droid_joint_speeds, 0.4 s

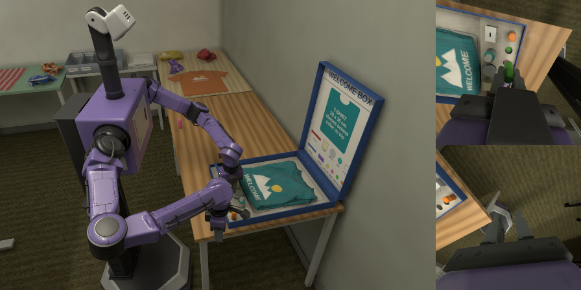R joints 54 76 115 117 46 102 13, 430 -335 202, 0 0 -100, -10 -99 0, 30. L joints 62 4 102 75 24 112 135, 480 -64 144, 0 0 -100, -97 -24 0, 21. Torso joints 816. Base. Camera 428 -966 1056, 0 80 -59, 100 0 0

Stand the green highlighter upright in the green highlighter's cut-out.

[0.00, 0.00, 0.00, 0.00, 0.00, 0.00, 0.00, 0.68, -0.12, -0.16, -0.02, -0.30, -0.03, -0.21, -0.01, 0.81, 0.000, 0.000, 0.000, 0.000]
